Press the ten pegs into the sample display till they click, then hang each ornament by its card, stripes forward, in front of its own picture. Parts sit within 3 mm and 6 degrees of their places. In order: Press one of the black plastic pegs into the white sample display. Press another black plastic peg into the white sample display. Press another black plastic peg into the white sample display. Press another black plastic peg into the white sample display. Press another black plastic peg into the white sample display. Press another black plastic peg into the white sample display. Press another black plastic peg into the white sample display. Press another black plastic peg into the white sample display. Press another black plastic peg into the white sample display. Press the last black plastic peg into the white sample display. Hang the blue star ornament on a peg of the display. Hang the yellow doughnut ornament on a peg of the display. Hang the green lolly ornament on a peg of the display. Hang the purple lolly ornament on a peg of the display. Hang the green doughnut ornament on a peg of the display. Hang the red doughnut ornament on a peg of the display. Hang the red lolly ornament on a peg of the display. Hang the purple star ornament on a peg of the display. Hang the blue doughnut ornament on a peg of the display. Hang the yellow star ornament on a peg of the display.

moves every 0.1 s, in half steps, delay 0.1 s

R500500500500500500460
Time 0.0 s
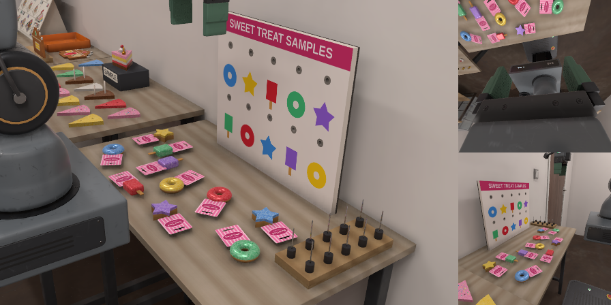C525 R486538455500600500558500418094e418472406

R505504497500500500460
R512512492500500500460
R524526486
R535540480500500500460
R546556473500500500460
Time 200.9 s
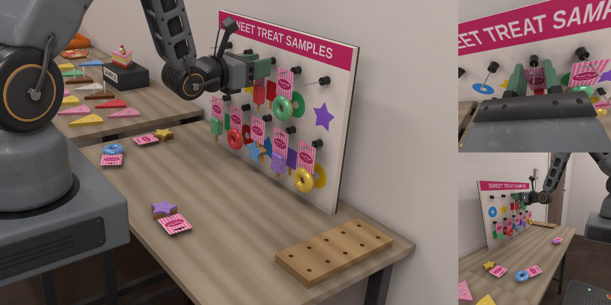C525 R518569513581500558558500419041e455493453

hold
hold
hold
R498500499
R491500495
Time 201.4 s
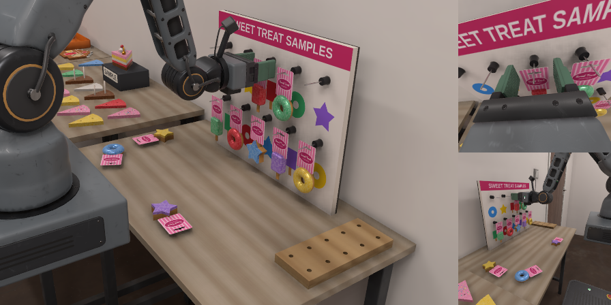C525 R518569513581500558558500419062e455493453

R482500488
R471500479502500504500
R463502472502500510504
R460506467503502518500
R462510464504504524500
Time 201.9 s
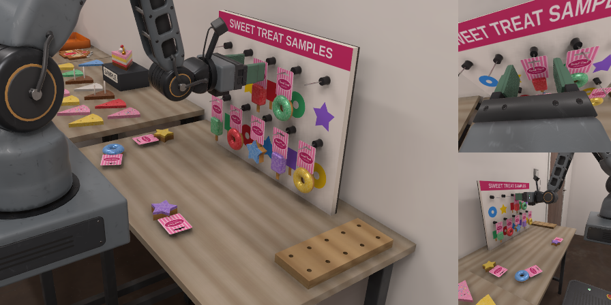C525 R510569507582505558557506418065e451489451

R470514465504506529500
R475518464506508534500
R480522465506510536500
R482526465506512536500
R485528464505514535500
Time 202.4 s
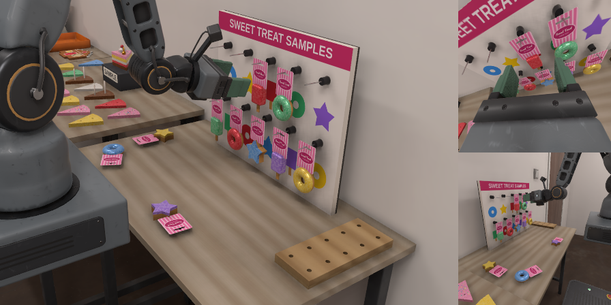C525 R503574497581526552546527415066e445483444

R488528464503514534500
R488528464502514535500
R488530461502516535500
R487530463502516535500
R487530463502516535500
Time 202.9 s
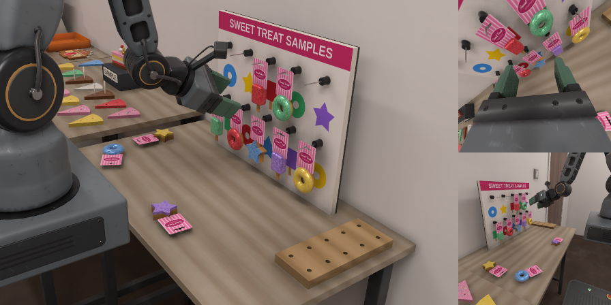C525 R499582488575550543523541411066e443480438

R487528463500518534500
R485530464499518533500
R484530466499516533500
R485530464500518534500
R484530463500518534500
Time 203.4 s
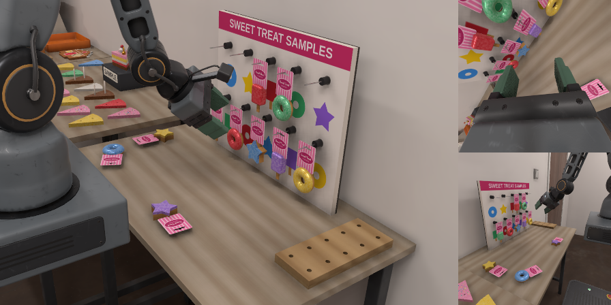C525 R495590478562572532495544410066e442478434

R482530465499518533500
R482530465499518533500
R482530465500518534500
R480532465500520534500
R478532464499522533500
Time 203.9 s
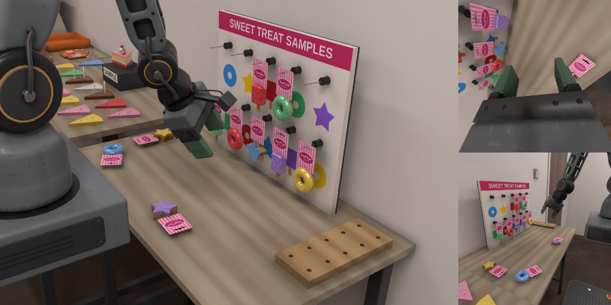C525 R490599469542588523467539414066e445478432

R480532465499522530500
R480532465499522530500
R478534467499522530500
R477534468499524530500
R477536468499524530500
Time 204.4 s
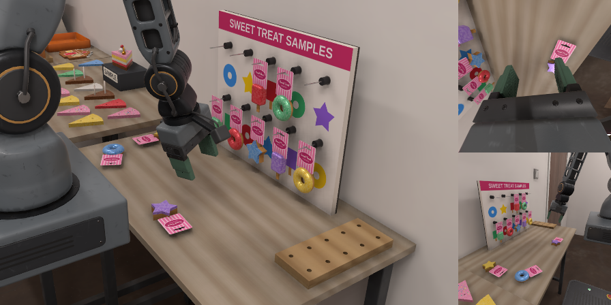C525 R485607460520597517441525424066e451480432

R477536471497524529500
R479538475494526526500
R479538478494526526500
R484536484495524522500
R487532487496520517500
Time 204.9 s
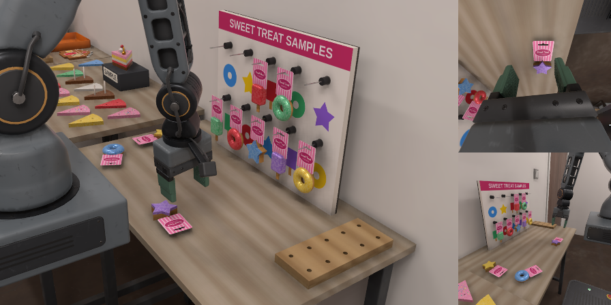C525 R479617454499599511421506439066e461486435

R492522494497514513500
R495514496498510509500
R498508499
hold
hold
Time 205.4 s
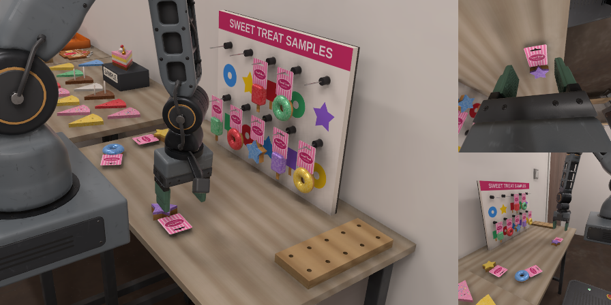C525 R478621453493599510416500446066e464489437

hold
R498512499
R497528500500502500500
R496540502
R496546502502502501500
R496548502
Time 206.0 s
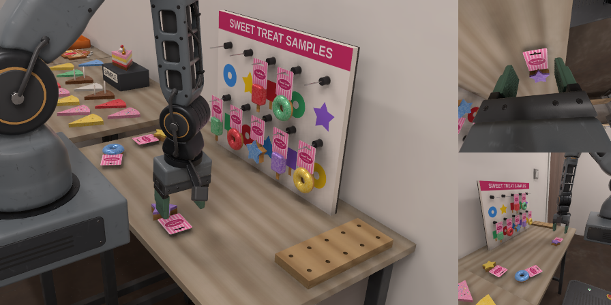C525 R477627453493599510416500446066e470495441

R497548500500502500500
R497544503
R497530503
R500514503
R500504500
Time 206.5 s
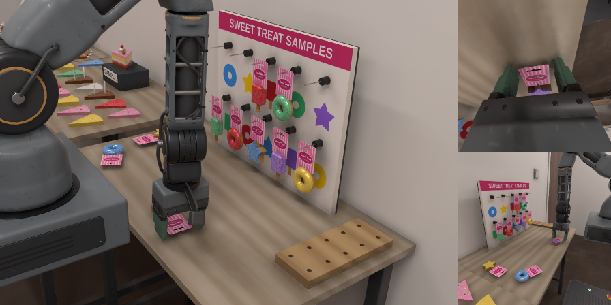C525 R477638454493599510415499447066e476504446

R500502500
hold
R500500500500500500463
hold
hold
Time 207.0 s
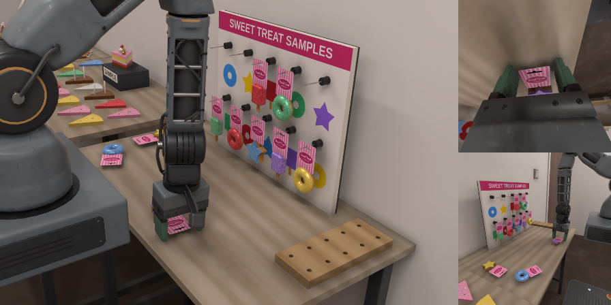C525 R477638454493599510415500447066e476504446

hold
hold
hold
hold
hold
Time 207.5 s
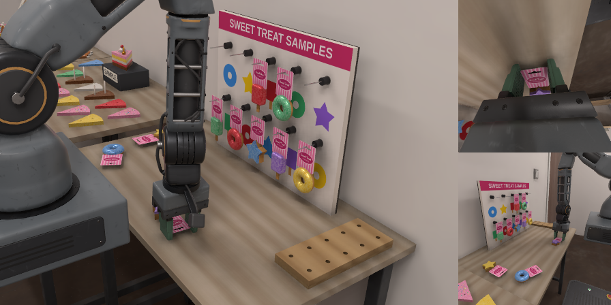C525 R477638454493599510415500447038e476504446

hold
hold
hold
R500494500
R502486501
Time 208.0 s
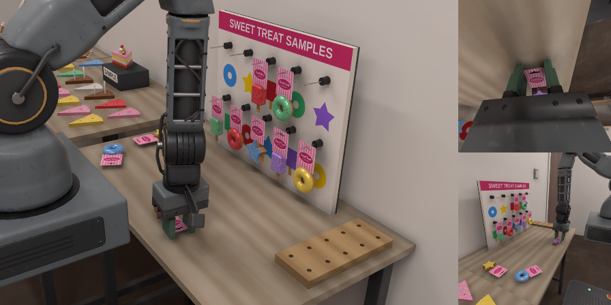C525 R477638454493599510415500447033e476504445

R504474501503494497500
R507466501505488494500
R512456502506482492500
R519450505507476488500
R526448509510472485500
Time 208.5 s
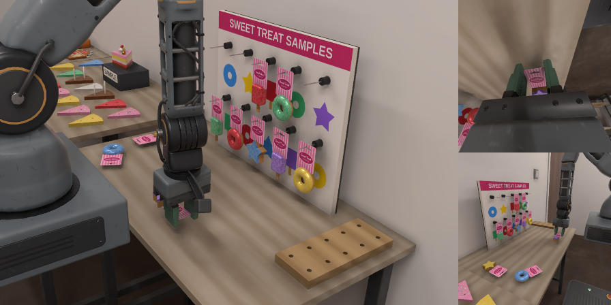C525 R479628454498599514423507437033e470495440

R530452511510470482500
R534452512510468482500
R535454514510468482500
R538456513509468479500
R540456515508468478500
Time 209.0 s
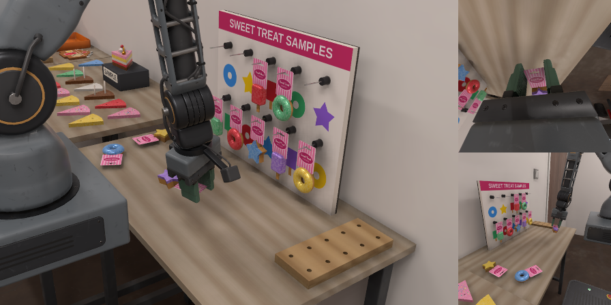C525 R488615457510597524447525419033e462486433

R540456515508468478500
R540456515507470479500
R540456515503470477500
R540456515502470476500
R543454514498472475500
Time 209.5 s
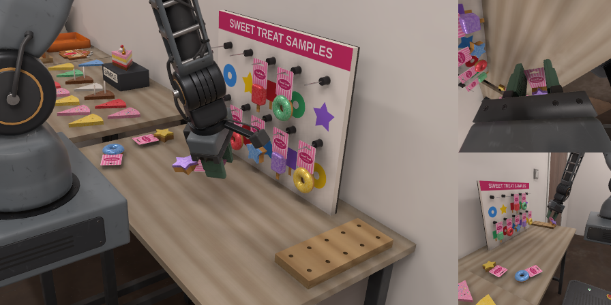C525 R499603461522592532479537409033e456481427

R542456512492476475500
R539458509486482473500
R538460508485486472500
R529468506485492477500
R522478502487498481500
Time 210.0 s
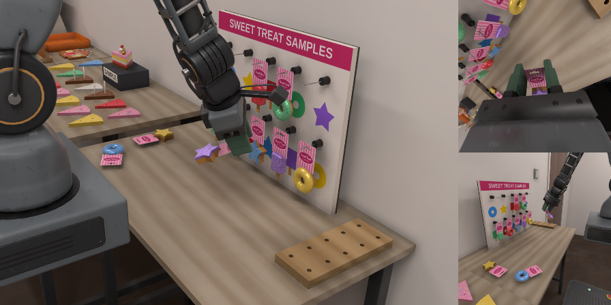C525 R508593463538589526501528404033e450478426

R517482504490500481500
R520482504492500478500e492498504
R523478503492502472500
R531472507491502464500
R528474507493502461500
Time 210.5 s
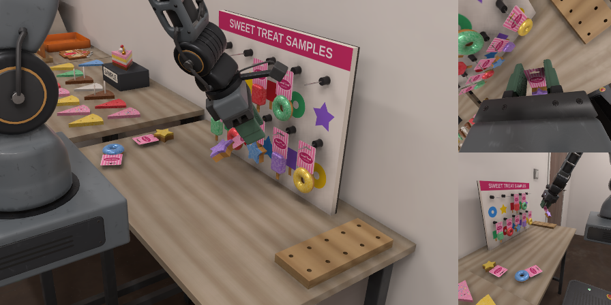C525 R514587464557580518505518402033e447477427

R526470503496500461500
R526470506499498460500
R528472507501494462500
R526470509503490461500
R524470509506488464500
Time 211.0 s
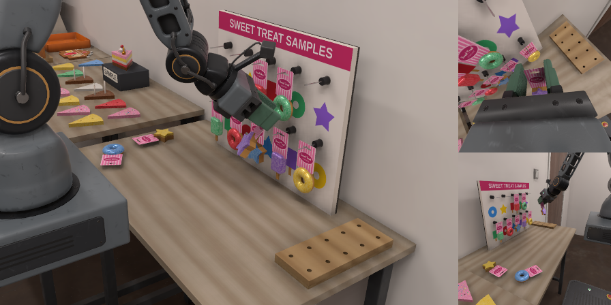C525 R521579466581555520515514402033e448478429

R525470510507484467500
R528470513504480467500
R528472513503478468500
R527476514503476471500
R529478519503472471500
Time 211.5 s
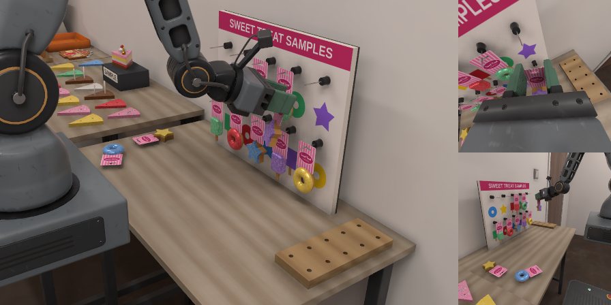C525 R528572469588529537536510407033e454481430

R527482520500472474500
R524488518499474479500
R519492515500478482500
R512496510499484486500
R509498508498490493500
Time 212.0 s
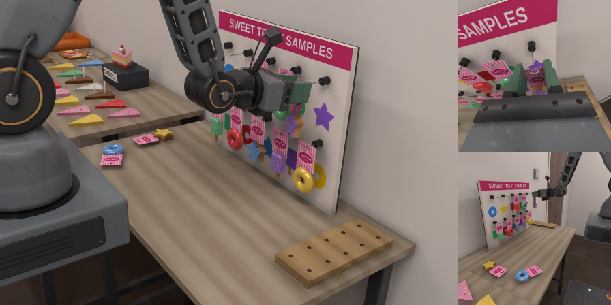C525 R534569473582513556556501417033e462485430

R505498504500496497500
hold
hold
R502500501
R506498502500502497500
R507498504
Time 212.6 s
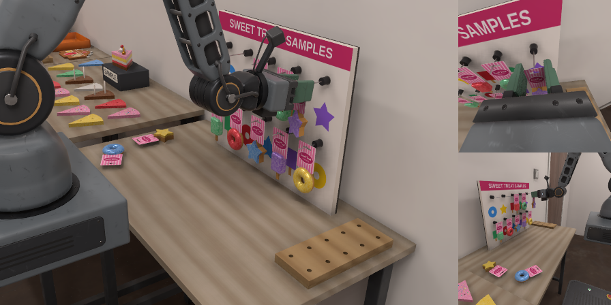C525 R535568474581512557557500418033e463486430

R506498505
R508498506
R509500508
R512500510
R515500510
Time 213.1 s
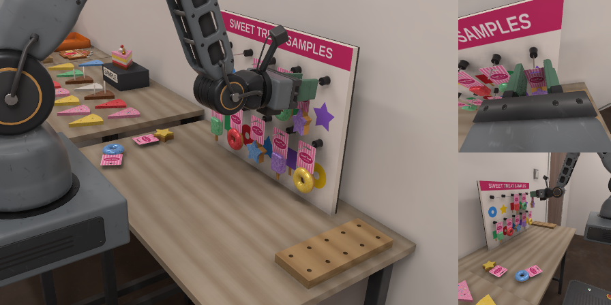C525 R537568476582511556557499418033e464486431

R517500511
R515500510
R511500509
R508500506
hold
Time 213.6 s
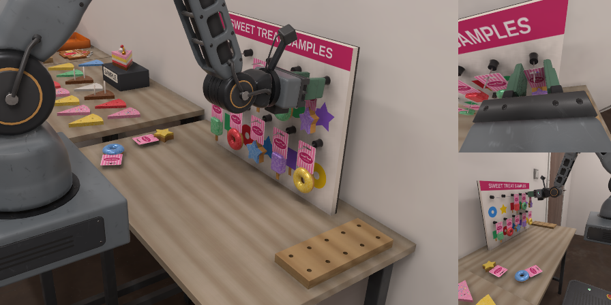C525 R541568478582511556557499418033e466488432

R502500501
hold
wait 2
R500502500500500500529
hold
hold
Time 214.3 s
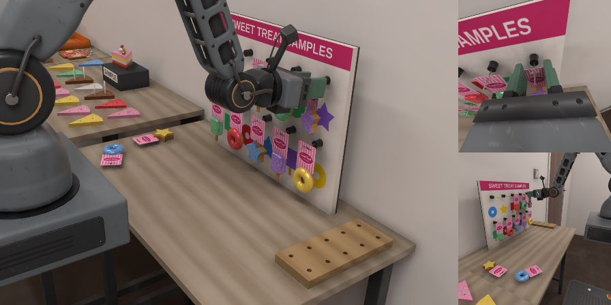C525 R541568479582511556557499418034e466488432

hold
hold
hold
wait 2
R498500499
R491500492
